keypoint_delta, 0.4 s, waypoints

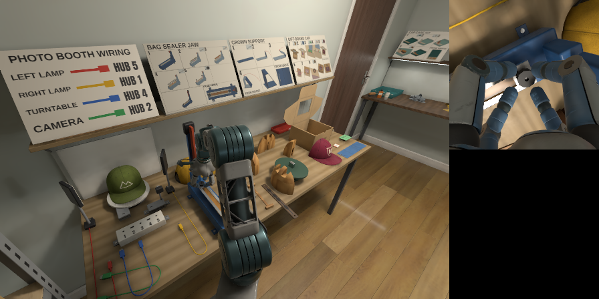R -111 629 683, -15 97 19, 56 -8 82, 34, tips 0 -27 157, 27 0 158, 0 26 158, -26 0 158. Base. Head -52 33. Camera 750, 0 55 84, 100 0 0

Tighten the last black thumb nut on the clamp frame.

R493504520543506460491505488t500500500i501500500m500500500r500500500 B500500500 E500501
